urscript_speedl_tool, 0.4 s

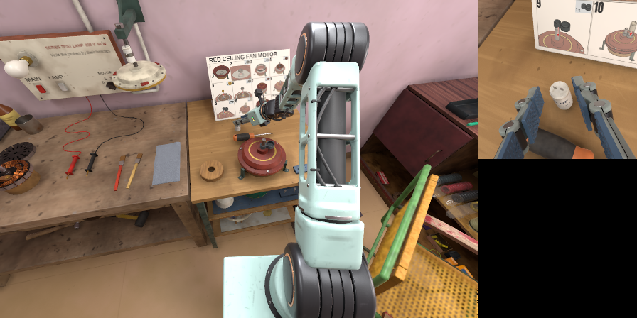R 10 591 708, -53 66 53, 71 1 70, 41. Base. Camera 669, 0 78 62, 100 0 0

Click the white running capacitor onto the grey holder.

speedl(in_tool([-0.036, 0.002, 0.077, 0.00, 0.00, 0.00]), a=5)
rq_move(179)
set_base([0.000, 0.000, 0.000])
